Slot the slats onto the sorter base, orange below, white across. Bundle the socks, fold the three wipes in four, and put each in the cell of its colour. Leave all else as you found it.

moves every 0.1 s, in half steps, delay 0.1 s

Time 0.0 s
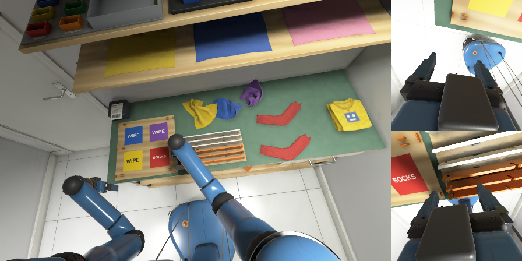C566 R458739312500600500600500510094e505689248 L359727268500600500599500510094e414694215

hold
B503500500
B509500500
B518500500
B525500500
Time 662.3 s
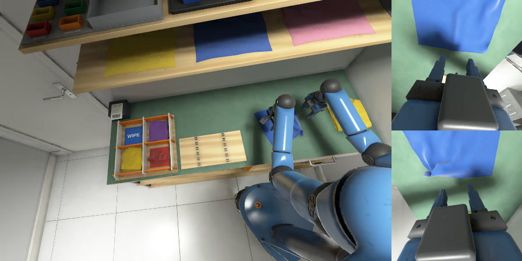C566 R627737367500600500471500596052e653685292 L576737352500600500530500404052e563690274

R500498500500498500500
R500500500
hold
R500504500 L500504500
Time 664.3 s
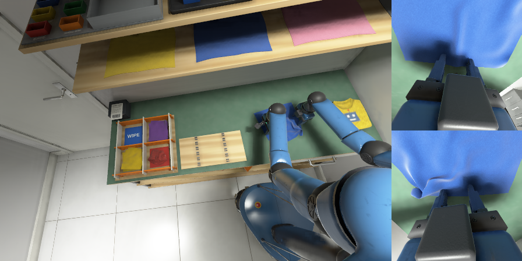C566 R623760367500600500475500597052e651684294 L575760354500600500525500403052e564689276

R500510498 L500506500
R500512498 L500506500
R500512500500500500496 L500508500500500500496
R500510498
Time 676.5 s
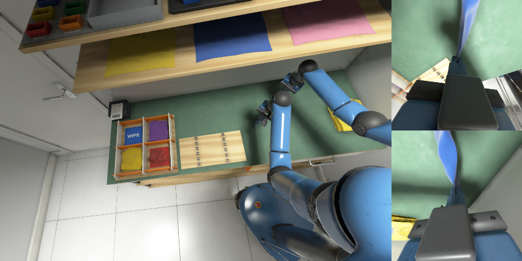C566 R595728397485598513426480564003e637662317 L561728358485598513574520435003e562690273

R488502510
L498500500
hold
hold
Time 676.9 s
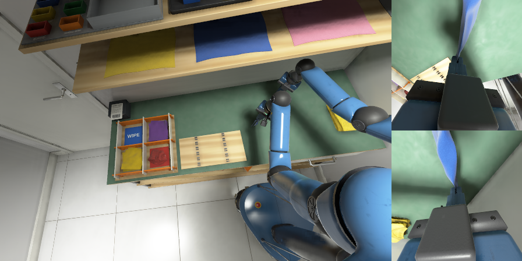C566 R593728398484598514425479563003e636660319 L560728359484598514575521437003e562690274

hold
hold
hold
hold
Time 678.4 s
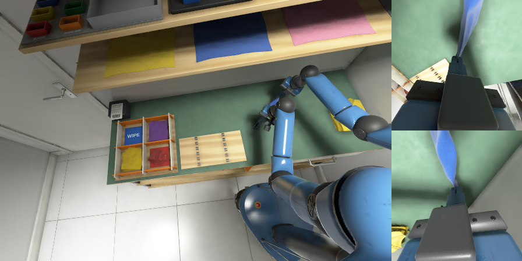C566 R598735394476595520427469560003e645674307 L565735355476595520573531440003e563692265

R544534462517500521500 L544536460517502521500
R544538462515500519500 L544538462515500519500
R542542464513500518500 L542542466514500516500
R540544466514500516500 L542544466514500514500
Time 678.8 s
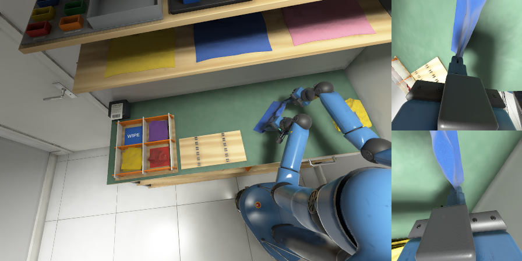C566 R608743386462587531433451556003e655686290 L575743346462587531567549444003e564694255

R542546466514500516500 L542544466514500514500
R542544466514500516500 L540544466514500516500
R537538469512500514500 L537538467512500514500
R532532473510500512500 L534532473508500511500
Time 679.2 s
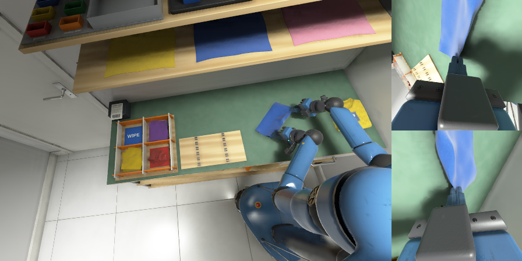C566 R617753379452578539440438550003e662691278 L584753339452578540560563450003e565694253

R525524480509502509500 L525524480507500507500
R519518485505502507500 L516516486505500505500
L507508493
hold
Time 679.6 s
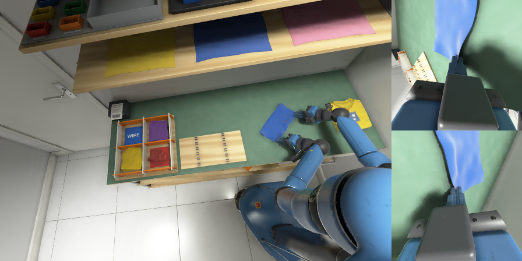C566 R622758374448573544444432547003e664692273 L589757335447573544556568454003e566694254

hold
hold
R500500500500500500511 L500500498500500500511
hold
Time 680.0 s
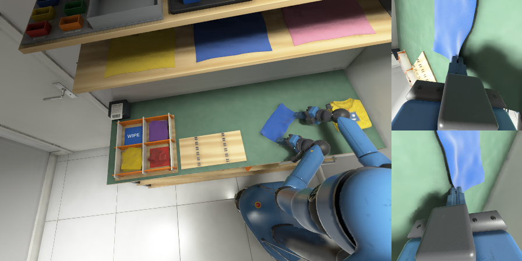C566 R622758374448573544444432547003e664692273 L589757335448573544557568454006e566694254

hold
L500498500
hold
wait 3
R507488493498498498500 L507490495498500500500
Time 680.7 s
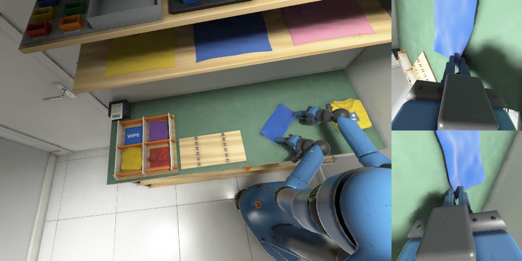C566 R622758374448573544444432547014e664692273 L589757335448573544557568454014e566694253

R512476488497500495503 L514478490496502497503
R515466484495502495500 L516466490493504493500
R515462480491506493508 L511462494491506491508
R509468481487514490500 L501468506487514490500
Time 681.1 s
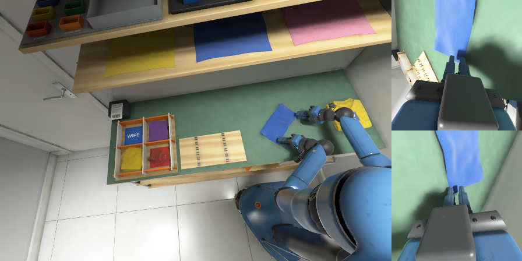C566 R625752372451576542442435550014e665693269 L592752333451577542558564450022e565694252

R502478486483520489507 L491478521486522488505
R498482490481524491500 L485482530484526485500
R495482491481524491505 L483482532484526485504
R496482489481524489500 L485480532484526485500
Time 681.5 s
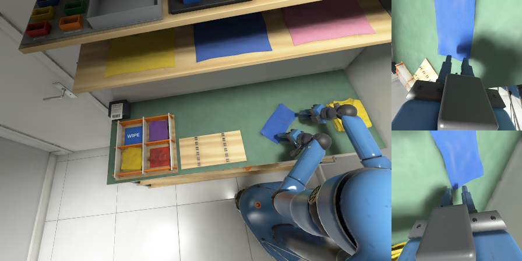C566 R625747368463585538447447566031e663693268 L590747338466586539554552434031e562694250

R496482487481524489505 L485482530484528485505
R494484487481524489500 L485482530486528486500
R492486487481524489504 L487484530486526488505
R490488486481526491500 L489488531486526488500
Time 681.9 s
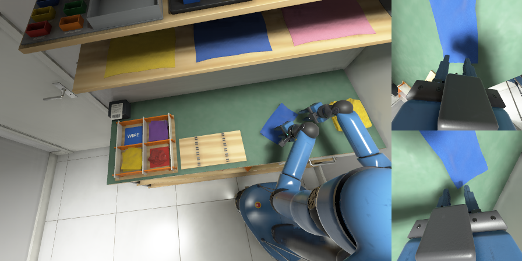C566 R624743365479593530459463583040e661692272 L586742345486593533542536416041e562694253

R490492486481526493504 L491494531486528488503
R487496490484528496500 L496496528487530492500
R485498490488530500503 L498496524488532498504
R485498490491532503500 L499500520490534500500
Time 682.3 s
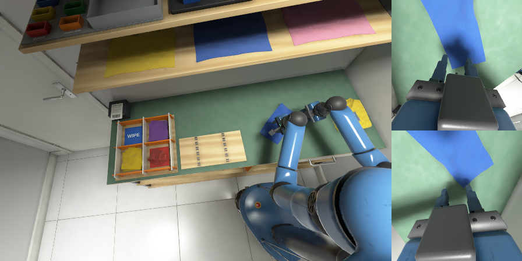C566 R622742363487596523475474593047e658691275 L585742351498597526526525407048e563693261

R483500489491532505504 L501502520492534501503
R481504489491532505500 L501502522492532499500
R481506489491532503503 L503502523490532499503
R481506491491532503500 L503504523490532500500
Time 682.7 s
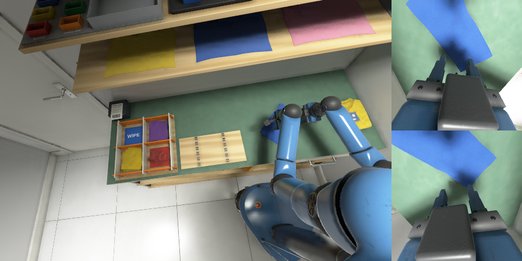C566 R618742361490597520500480598054e656691276 L585742356504598518501518402054e564691269

R479506491491532505504 L505506523492532501504
R479506491489532504500 L505506523492534501500
R481506489490532502503 L503506521490534500503
R481506489491532503500 L503506521490532499500
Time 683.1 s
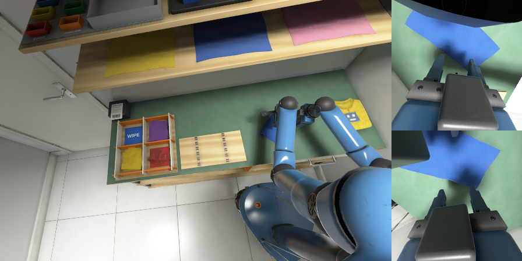C566 R613744358492599514528489595061e654690279 L586744362507599508472510404061e566688278

R479506491491532503503 L503506523490532499504
R479506491491532505500 L505506523492532501500
R479506489491532505503 L503506523492532501500
R483506489491528503500 L503504519492530501500
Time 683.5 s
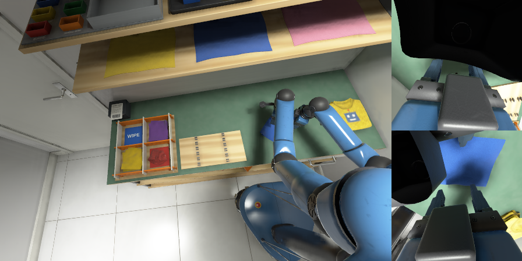C566 R609745356492599510548495587067e652689280 L587745366508600500452504412065e567683289

R485504492493524503500 L502502516494526499503
R487502494496520501500 L500502512494518499500
R491502495496514501500 L501502508496512499500
L501500504
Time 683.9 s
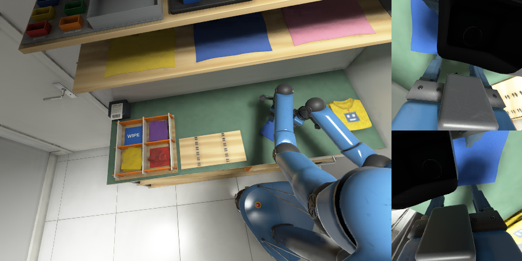C566 R606746355492599507564500577067e651689282 L587746370508599493437500423068e568679295

L500500502500502500500
hold
hold
R495526503 L498526500
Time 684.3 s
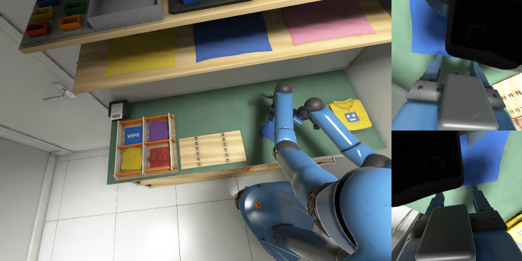C566 R606746355492599506564500577067e651689282 L587746370508599493436500423068e568679296

R491552507 L498552502
R491562509 L495560503
R491556509 L495556503
R493534503 L498534502
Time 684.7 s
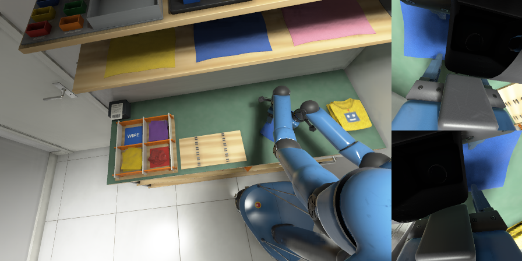C566 R604757356492599506564500577067e649687285 L586757370508599493436500423068e568676299

R498508500 L500510500
hold
hold
hold
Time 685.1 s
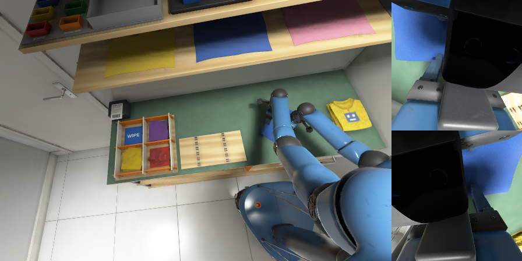C566 R603760356492599507564500577067e648687285 L586760370508599493436500423068e568676300

R500502500
R500504500 L500504500
R500506500 L500506500
R500508500 L500506500
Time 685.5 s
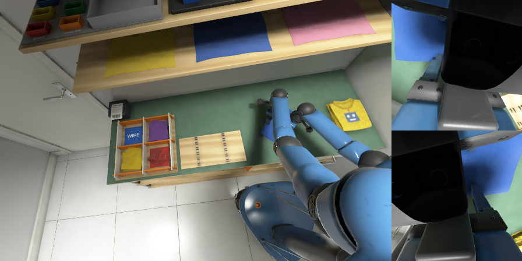C566 R603760356492599507564500577067e648687285 L586760370508599493436500423068e568676300

L500508500
hold
R500510500500500500494 L500510500500500500494
hold
hold
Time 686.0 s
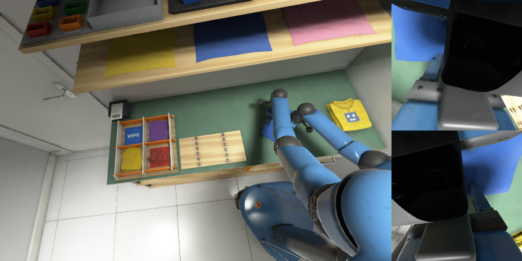C566 R603760356492599507564500577064e648687285 L586760370508600494436500423063e569676300

L500508500
R500510502500500500493 L500508500498500500493
hold
R500510500500500500493 L500510498498500500493
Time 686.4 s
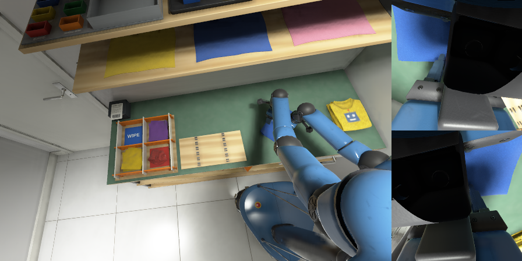C566 R603760356492599507564500577056e648687285 L586760371508600494436500423056e569676300

hold
R502510500500500500494 L498508498500500500493
hold
R502510500500500500492 L500510498498500500494
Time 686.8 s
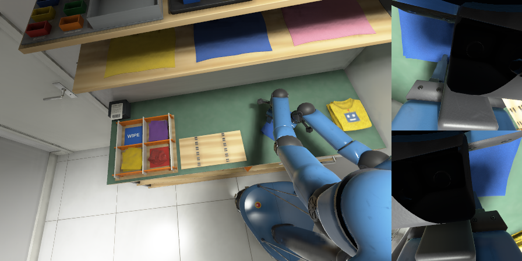C566 R603760356492599507564500577045e648687285 L586760371508600494436501423043e569676300

hold
R502510500500500500494 L500508498498500500493
hold
R502510500500500500493 L498510498498500500494
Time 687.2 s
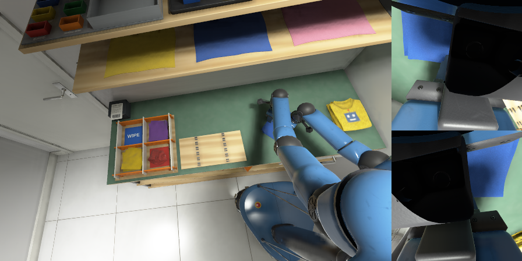C566 R603760356492599507564500577033e648687285 L587760371508600494436500423032e569676300

hold
R502510500500500500493 L498508498498500500492
hold
R502512500 L500510500
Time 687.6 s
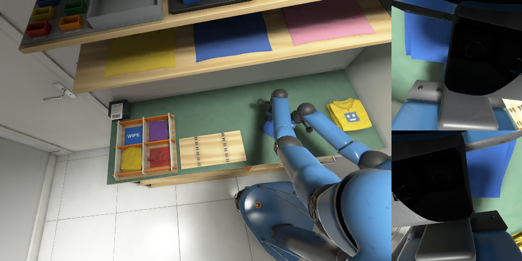C566 R603760357491599507564500577020e648687285 L587760370508599494436500423019e569676300

hold
R502510500498500500493 L498510498500500500494
hold
R502512498500500500493 L498508498498500500493
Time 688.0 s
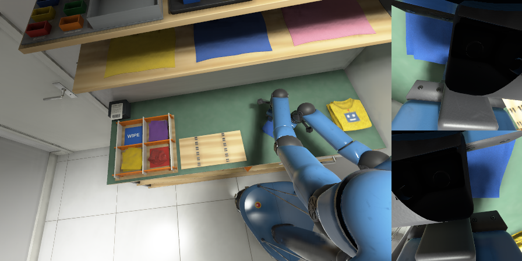C566 R603760357491599507564500577015e648687285 L587760371508600494436501423014e569676300

R500512498500500500493 L498508498498500500493
R500510498 L498510498
hold
hold
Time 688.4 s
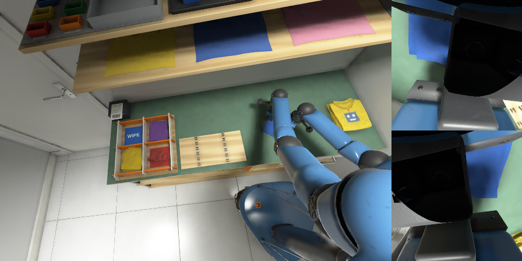C566 R603760357491599507564500577006e648687285 L587760371508600494436500423007e569676300

R502512498
L498508498
hold
hold
L498510498
hold
hold
hold
hold
L498508498
hold
hold
L498510498
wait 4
L498508498
hold
hold
L498510498
hold
hold
hold
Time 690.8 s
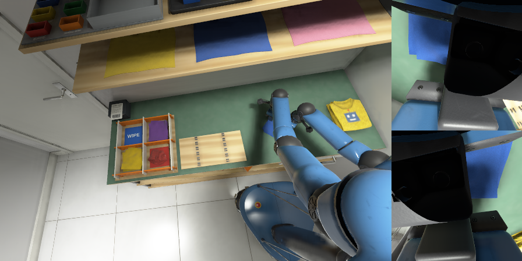C566 R603760357491599507564500577006e648687285 L587760371508600494436500423007e569676300

hold
L498508498
hold
hold
L498510498
hold
hold
hold
hold
hold
L498508498
hold
hold
L498510498
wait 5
L498508498
hold
hold
L498510498
hold
hold
R500508498 L498506498
R500504498 L498502498
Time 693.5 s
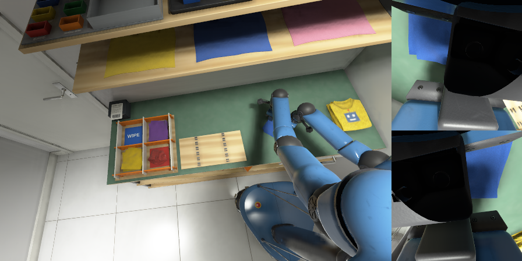C566 R603760357491599507564500577006e648687285 L587760371508600494436500423007e569676300

hold
hold
hold
L498502498
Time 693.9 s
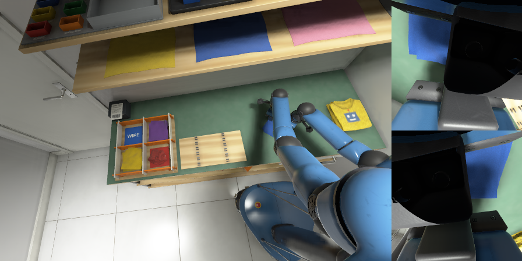C566 R603760357491599507564500577006e648687285 L587760371508599494436500423007e569676300

hold
hold
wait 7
R502486498500498500500 L498486498500498500500
R502470498500496500500 L498468498500496500500
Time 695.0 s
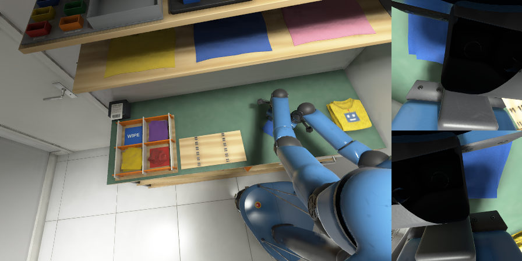C566 R603759356491599507563500577005e649687284 L586759370508599494437500423007e568677299

R502460502500496500495 L498458498500496500500
R502458500500496500500 L498458498500496500500
R502460500500496500500 L498460498498496500500
R502464500500496498500 L498464498498496500500
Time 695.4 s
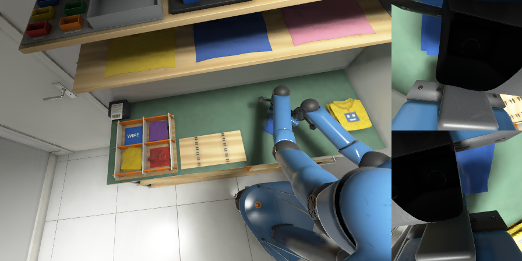C566 R604750357491599507561500579004e649688284 L586750370508599494439500421007e568679296

R502478500 L500478500
hold
hold
hold
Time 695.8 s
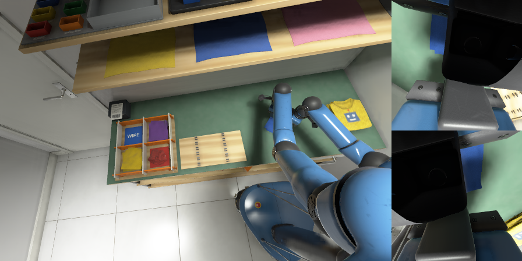C566 R604747357492599507560500580004e649688284 L586747370508599493440500420007e567679295

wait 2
R502488498500494500500 L499488496502494500500
R502476498502488498500 L499476492504490499500
R505464497507484497500 L500462486507484497500
R507450495509480495500 L499450482509478495500
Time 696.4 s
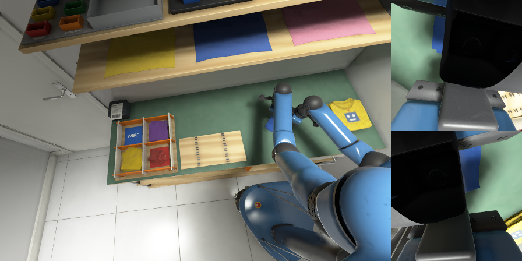C566 R605742357492599508554497584004e650688283 L586742368510599497446503416007e567682291

R509440491509474493500 L500442474511474494500
R512438490511470494500 L501440468511470494500
R512446486515468494500 L503446464515470494500
R511454483519470495500 L506454462517470496500
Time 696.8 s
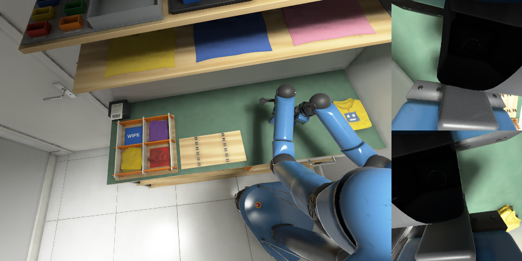C566 R607729354494598516534487593004e652690278 L586729362514599510466514407007e565688279

R509460481519470497500 L506460458519470497500
R511462479519470497500 L507462455519470497500
R512464477519470497500 L509464453519470497500
R510464477519470497500 L507464455519470497500
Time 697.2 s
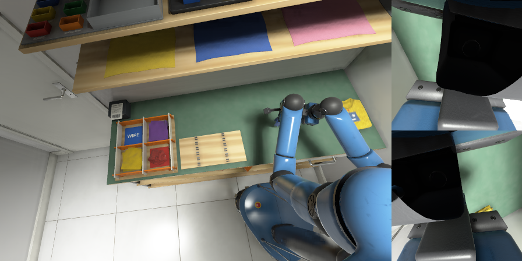C566 R609721350491595529512472595004e656692270 L588720352512596527488528405007e563692263

R507466479519472497500 L506466460517474496500
R507472483516478498500 L505472464514478498500
R506480489510484498500 L504480474510482500500
R503486492506488499500 L503486482506488499500
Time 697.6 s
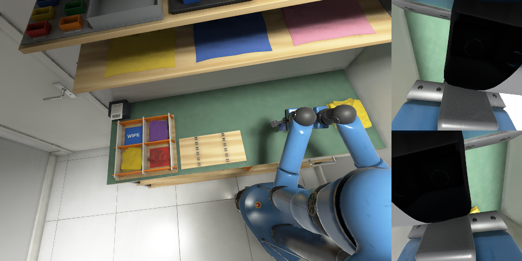C566 R611714346487592538494461592004e660694264 L589714344507592539506539408006e561694253

R503492496504494499500 L501492492504494499500
hold
hold
hold
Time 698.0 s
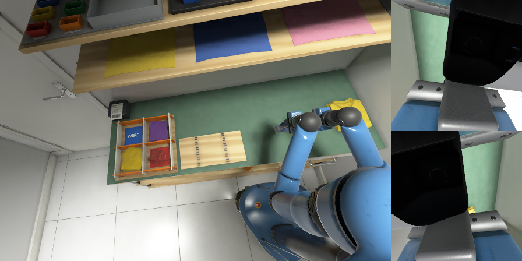C566 R611713345486591539492459591004e661694263 L589713343507591541508541409006e561694251

hold
hold
hold
hold
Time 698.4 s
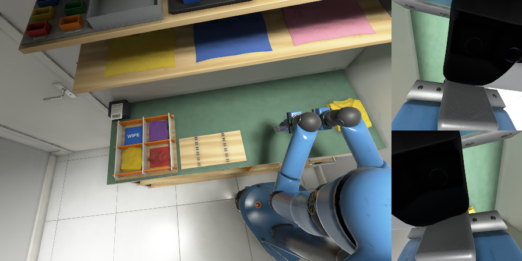C566 R611713345486591539492459591004e661694263 L589713343507591541508541409006e561694251

hold
hold
hold
hold
